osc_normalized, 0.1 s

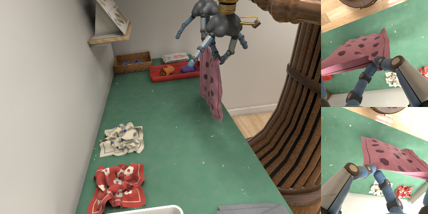R 470 -95 349, 6 13 -99, 42 90 14, 0, tips 0 -9 178, 140 0 161, 0 11 178, -140 0 161. L 469 144 330, 6 -12 -99, -45 88 -14, 0, tips 0 12 180, 146 0 157, 0 -5 172, -146 0 157. Base. Camera 731 965 644, 0 -85 -52, -99 7 -10

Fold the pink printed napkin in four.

[0.035, -0.002, -0.035, 0.000, 0.000, 0.000, 1.00, 0.000, 0.000, 0.000, 0.000, 0.000, 0.000, 0.000, 0.000, 0.000, 0.000, 0.000, 0.000, 0.031, 0.000, -0.036, 0.000, 0.000, 0.000, 1.00, 0.000, 0.000, 0.000, 0.000, 0.000, 0.000, 0.000, 0.000, 0.000, 0.000, 0.000, 0.000, 0.000, 0.000, 0.000]
